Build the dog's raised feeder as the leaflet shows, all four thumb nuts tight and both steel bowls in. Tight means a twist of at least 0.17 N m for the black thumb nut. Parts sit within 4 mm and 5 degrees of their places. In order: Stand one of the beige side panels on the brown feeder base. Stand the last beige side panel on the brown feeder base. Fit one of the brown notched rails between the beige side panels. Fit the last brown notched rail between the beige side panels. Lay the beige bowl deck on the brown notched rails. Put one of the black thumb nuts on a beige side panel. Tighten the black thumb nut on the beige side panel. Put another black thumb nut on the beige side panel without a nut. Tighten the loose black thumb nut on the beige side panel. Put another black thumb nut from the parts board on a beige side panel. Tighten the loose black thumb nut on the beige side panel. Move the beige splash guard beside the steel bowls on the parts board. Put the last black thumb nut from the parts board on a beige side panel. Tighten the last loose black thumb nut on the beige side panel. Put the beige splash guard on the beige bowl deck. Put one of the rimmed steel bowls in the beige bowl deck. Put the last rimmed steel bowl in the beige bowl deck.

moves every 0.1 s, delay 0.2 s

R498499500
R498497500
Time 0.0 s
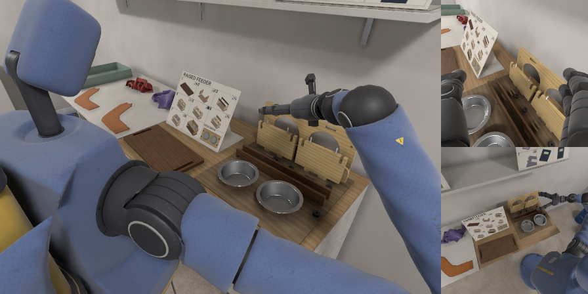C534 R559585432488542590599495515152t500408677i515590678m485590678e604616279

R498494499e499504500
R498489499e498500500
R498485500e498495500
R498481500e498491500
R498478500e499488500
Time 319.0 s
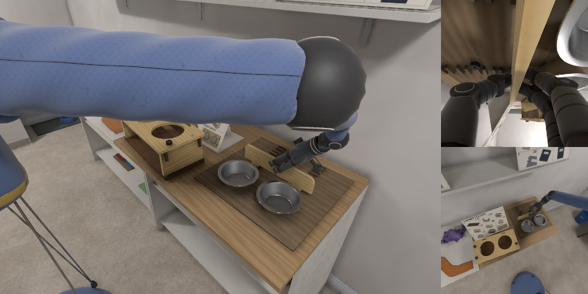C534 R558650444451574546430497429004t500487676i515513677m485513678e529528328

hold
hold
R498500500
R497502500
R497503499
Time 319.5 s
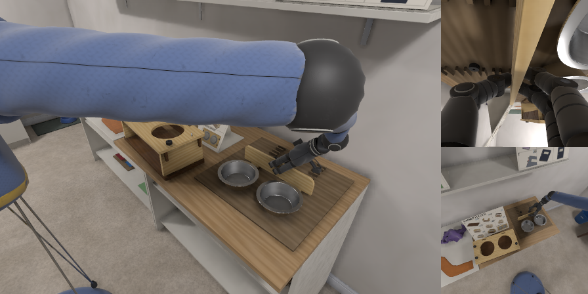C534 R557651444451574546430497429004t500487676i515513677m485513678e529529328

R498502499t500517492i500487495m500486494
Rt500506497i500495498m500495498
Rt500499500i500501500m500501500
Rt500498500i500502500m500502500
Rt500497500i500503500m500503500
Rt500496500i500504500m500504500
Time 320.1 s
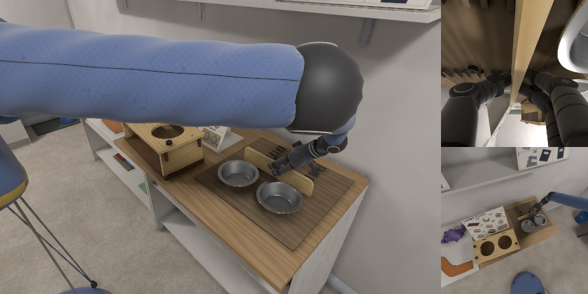C534 R557653443451574546430497429007t500485676i515514678m485514678e529530328

Rt500490500i500509500m500509500
R499498500t500492500
hold
hold
hold
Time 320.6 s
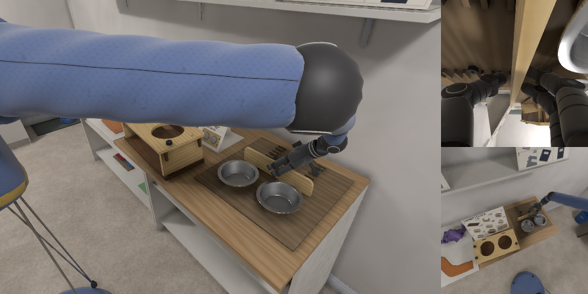C534 R557653444451574546430497429025t500475676i515523678m485523678e529530328

hold
R502485496
R505473493
R506469492
R504474493
R502484496
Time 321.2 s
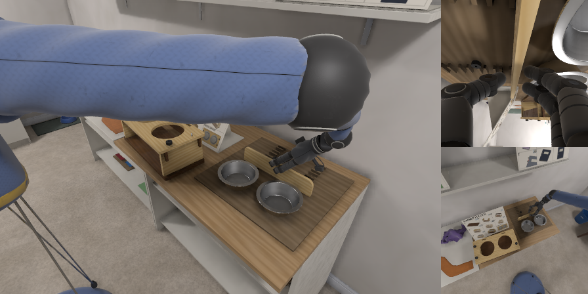C534 R559647442451574546429497429027t500475676i515524678m485524678e529527326

R500493499
hold
hold
Rt500499501i500501501
Rt500490504i500510503m500510503
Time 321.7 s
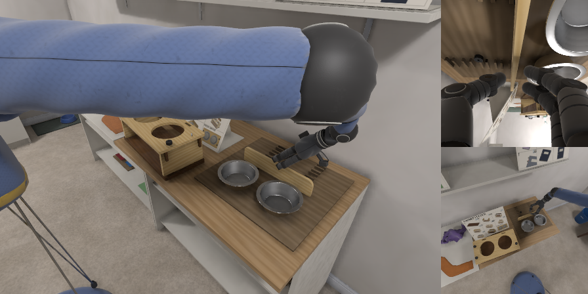C534 R560642440451574546429497429027t500475676i515524678m485524678e529524324

Rt500470507i500530506m500527505
Rt500451504i500552503m500549504
Rt500448498i500553498m500551499
Rt500464495i500534495m500536496
Rt500481495i500519495m500522495
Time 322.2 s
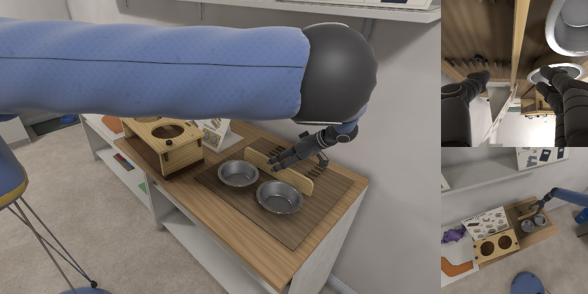C534 R560642440451574546430497429101t500437683i515562684m485560684e529524324

Rt500490496
Rm500506498
Rt500497499
hold
Rt500501500
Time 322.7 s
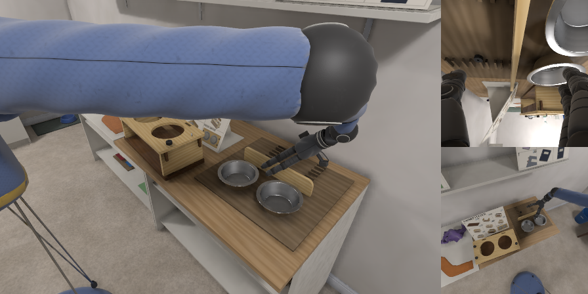C534 R560642440451574546430497429152t500407676i515590679m485590679e529524324

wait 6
Rt500505500i500496500m500496500
Rt500512500i500489500m500488500
Rt500512500
Rt500510500i500490499m500490499
Rt500507500i500490499m500490499
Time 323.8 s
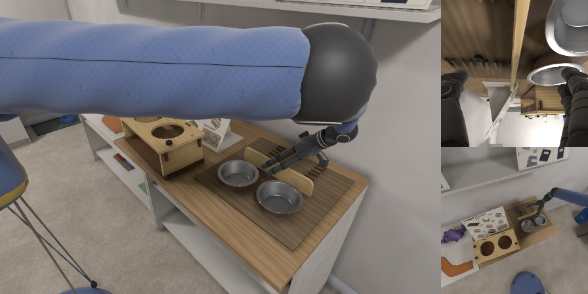C534 R560642440451574546430497429149t500414677i515585679m485585679e529524324

Rt500506500i500490500m500489500
Rt500506500i500489500m500488500
Rt500506500i500488500m500488500
Rt500507500i500489500m500488500
Rt500507500i500489500m500488500
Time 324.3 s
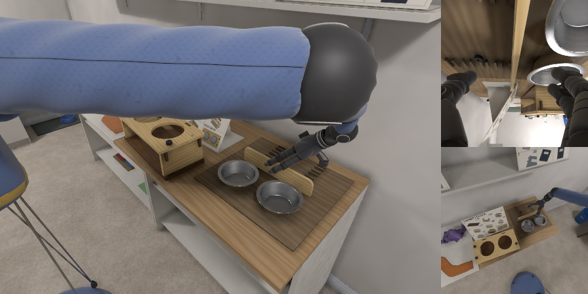C534 R560642440451574546430497429119t500427677i515569678m485568678e529524324

Rt500508500i500488500m500488500
Rt500509500i500489500m500488500
Rt500509500i500488500m500488500
Rt500509500i500488500m500488500
Rt500509500i500488500m500488500
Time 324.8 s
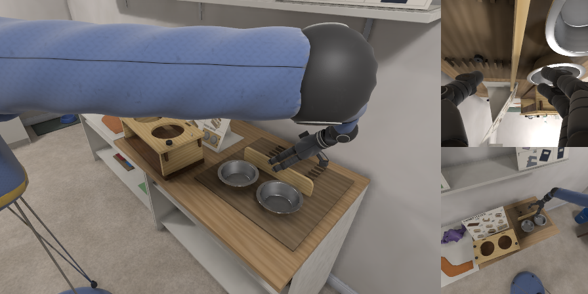C534 R560642440451574546430497429090t500438677i515551678m485550678e529524324

Rt500509500i500488500m500488500
Rt500511500i500488500m500490500
Rt500512500i500494500m500495500
Rt500512500i500495500m500496500
Rt500513500m500498500
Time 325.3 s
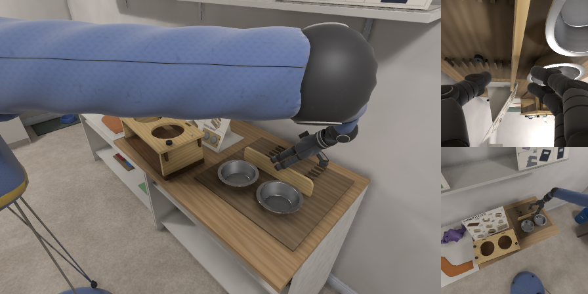C534 R560642440451574546430497429058t500452677i515533678m485532678e529524324

Rt500503499i500496499m500497499
Rt500510497i500491498m500491498
R499496499t500503500i500499500m500499500
R502487496t500510498i500495499m500495499
R505475493501501499500t500500501i500504501m500504501e501489493
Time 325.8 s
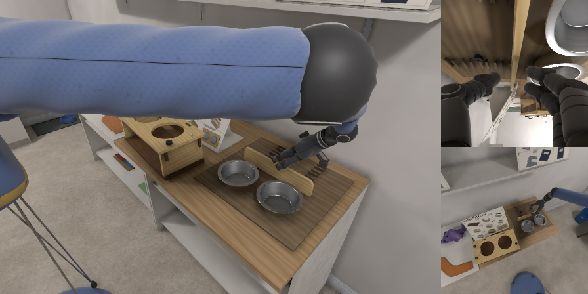C534 R560642440451574546430497429038t500466676i515526678m485527677e529524324

R508463490501502498500m500504501
R508461488501501498500
R501487496
R493519505500500500500
R490531510i500501500
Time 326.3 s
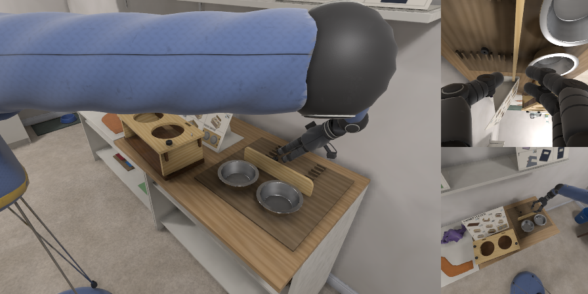C534 R564629437454575548428500430035t500470676i515527678m485528678e529517317

R493523507
R495510503
hold
hold
hold
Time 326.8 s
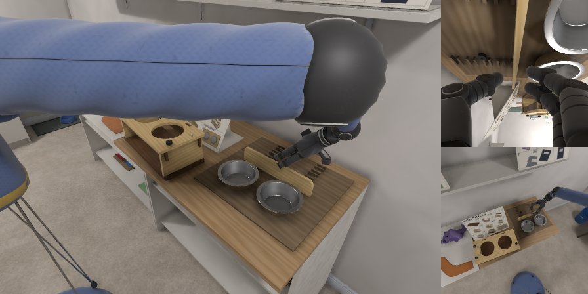C534 R561639439453574548428499430036t500470676i515528678m485528678e529522320

hold
hold
hold
R496508502
R493518505501500500500
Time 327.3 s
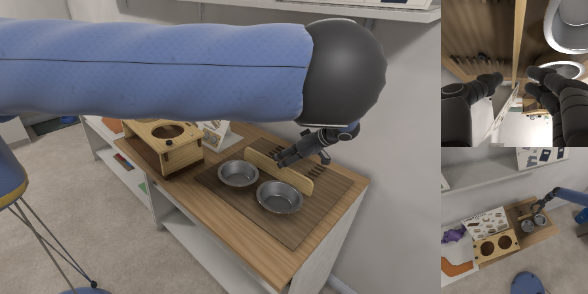C534 R561639439453574548428500430036t500470676i515528678m485528678e529522320

R491525507
R492525507501500499500
R493521506
R493516504
R495508502
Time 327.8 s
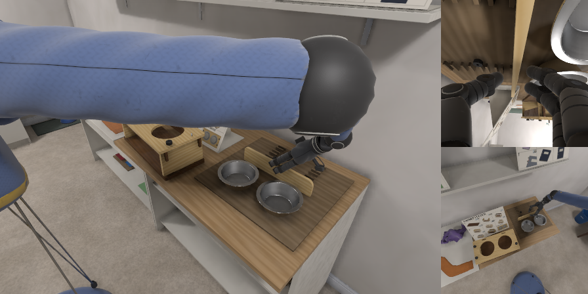C534 R559649442453574548428500430036t500470676i515528678m485528678e529528323

hold
hold
Rt500504500i500496500m500496500
Ri500495500m500495500
Rt500504500i500495500m500495500
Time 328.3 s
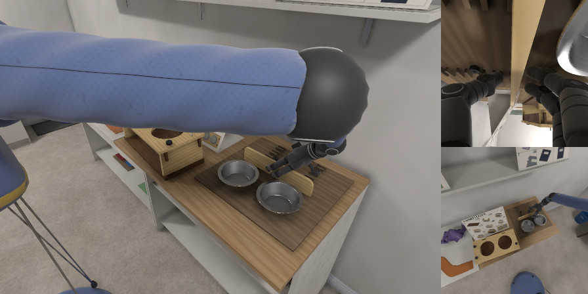C534 R557654443454574549428501430036t500470676i515528678m485528678e529530324

Rt500504500i500495500m500495500
Rt500504500i500495500m500495500
Rt500504500i500495500m500495500
Rt500504500i500495500m500495500
Rt500504500i500495500m500495500
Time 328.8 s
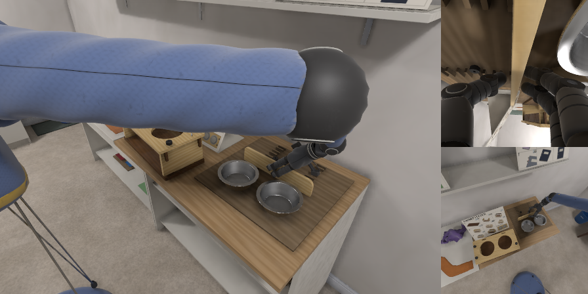C534 R557654443454574549428501430023t500476676i515522678m485522678e529530324

Rt500504500i500495500m500495500
Rt500504500i500495500m500495500
Rt500504500i500495500m500495500
Rt500504500i500495500m500495500
Rt500499500i500500499m500498500
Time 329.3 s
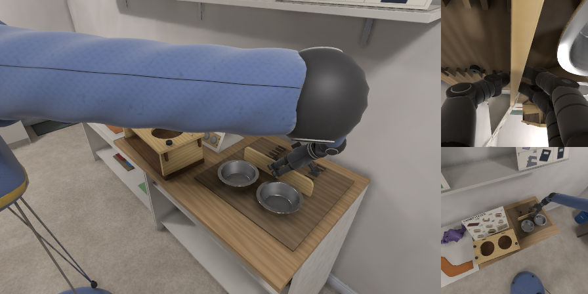C534 R557654443454574549428501430010t500482676i515515678m485515678e529530324

Rt500508497i500493497m500493497
Rt500518492i500486494m500487494
Rt500525487i500481491m500482491
Rt500523488
R499497500t500523488i500481491m500481491
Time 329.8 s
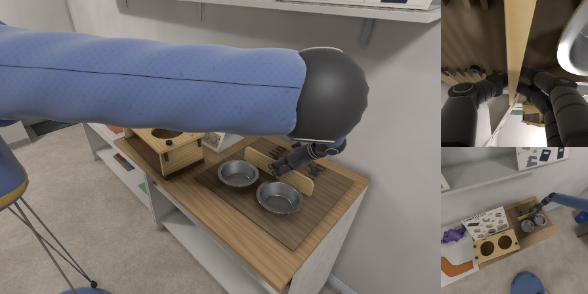C534 R557654443454574549428501430005t500484676i515512678m485511678e529530324

R499493500t500523489i500481492
R498488500
R498482500e500492501
R499477499
R499471499
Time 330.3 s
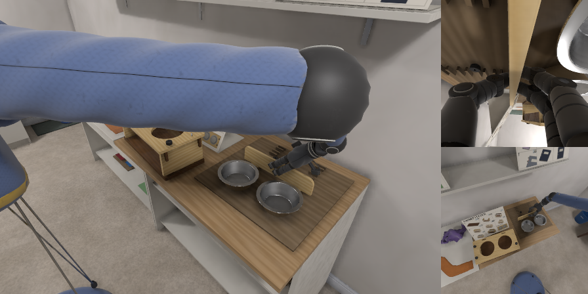C534 R557652443454574548428501430004t500485676i515512678m485511678e529529324

R499468499
R499471500
R498479500
R498488501
hold
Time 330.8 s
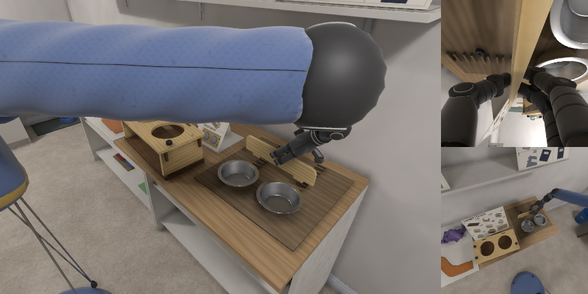C534 R557639443454574549428501431004t500485676i515512678m485511678e529523319

hold
hold
hold
R498504499499498501500
R498512499498497501500
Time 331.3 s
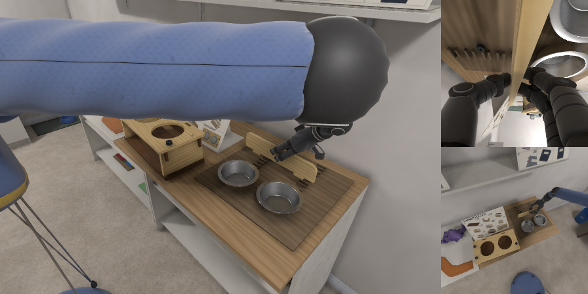C534 R557636443454574549428501430004t500485676i515512678m485511678e529521319

R498519500
R499522499499499500500
R499520498
R499515499
R498507499
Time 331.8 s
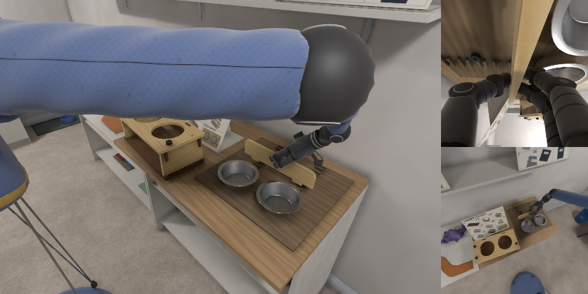C534 R557645443451575545431498428004t500485676i515512678m485511678e529524325

hold
hold
R499499500
R499501500499501500500
R499502500
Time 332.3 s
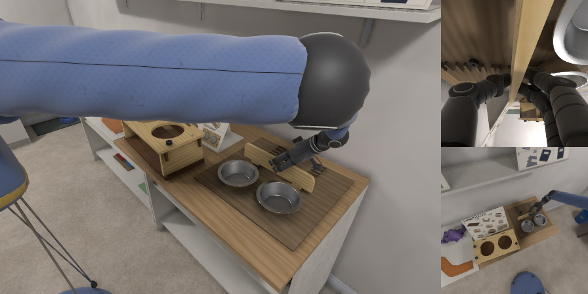C534 R557648443451575545431499428004t500485676i515512678m485511678e530527326

R499502500
R499501500
R499501500
R499501500
R499501500
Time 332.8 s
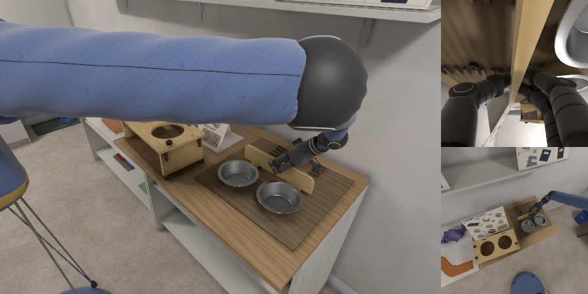C534 R557651443452575545430498429004t500485676i515512678m485511678e530528327

R499500499
R498499499
hold
hold
R499499500
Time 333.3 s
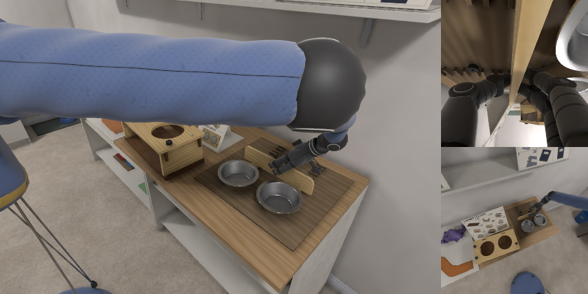C534 R557652443452575545430498429004t500485676i515512678m485511678e530528328

R499501500
R498502499
R498502499t500517492i500486494m500486494
Rt500506498i500495498m500495498
R499499500t500499500i500501500m500501500
Rt500498500i500502500m500502500
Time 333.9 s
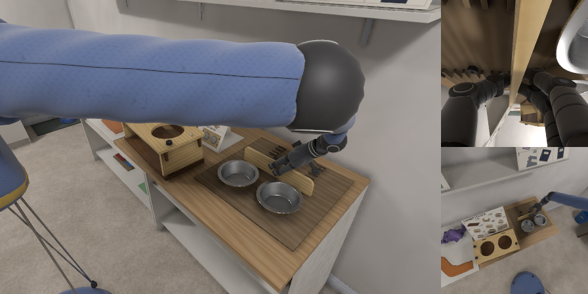C534 R557653443452575545430498429004t500485676i515512678m485511678e529529328

Rt500497500i500503500m500503500
Rt500496500i500504500m500504500
Rt500490500i500511500m500511500
Rt500493500
Ri500507500m500507500
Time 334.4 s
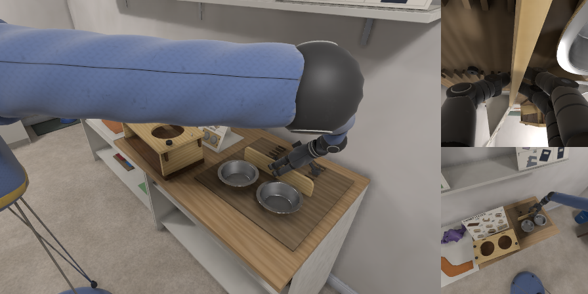C534 R557654443452575545430498429011t500481676i515515678m485515678e529529328

hold
hold
hold
R501488497
R504476494
R505466492e500484495
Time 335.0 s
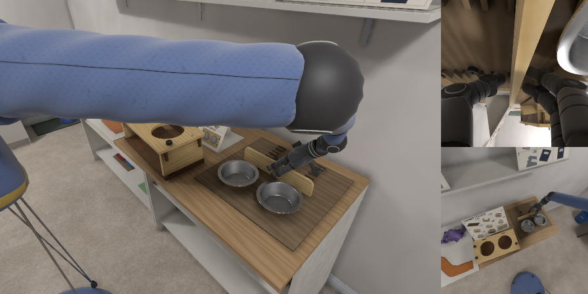C534 R557654443452575545430498429028t500474676i515525678m485524678e529529328

R505463492e499482496
R503468495
R500476499500499500500
R499486500
hold
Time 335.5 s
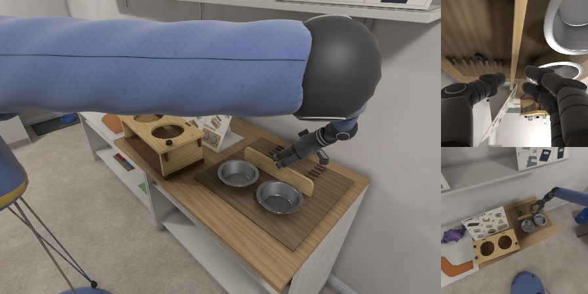C534 R560639440452575546430498429028t500474676i515525678m485524678e529521323

hold
hold
Rt500499501m500501500
Rt500490504i500509503m500510503
Rt500473507i500527505m500527505
